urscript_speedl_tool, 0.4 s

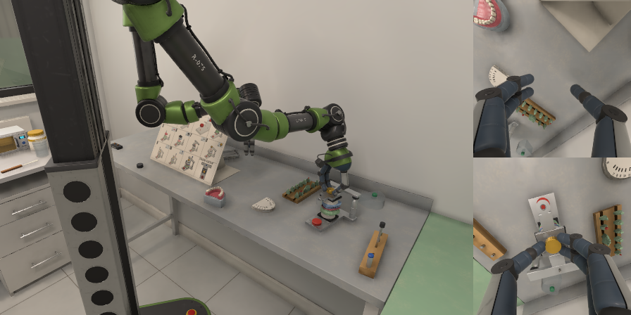R 313 513 886, -4 100 8, -51 -9 86, 17, tips 0 -18 145, 12 16 147, -12 17 147. L 55 478 1148, 0 100 0, 10 0 99, 56, tips 0 37 146, 12 -36 146, -12 -36 147. Base. Camera 639, 0 41 91, 100 0 0

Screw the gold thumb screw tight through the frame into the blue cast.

speedl(in_tool([0.004, 0.003, 0.001, 0.00, -0.17, 2.11]), a=5) # right
rq_move(250) # right
set_thumb([0.000, 0.000, 0.000]) # right
set_index([0.000, 0.000, 0.000]) # right
set_middle([0.000, 0.000, 0.000]) # right
speedl(in_tool([0.000, 0.000, 0.000, 0.00, 0.00, 0.00]), a=5) # left
rq_move(141) # left
set_thumb([0.000, 0.000, 0.000]) # left
set_index([0.000, 0.000, 0.000]) # left
set_middle([0.000, 0.000, 0.000]) # left
set_base([0.000, 0.000, 0.000])
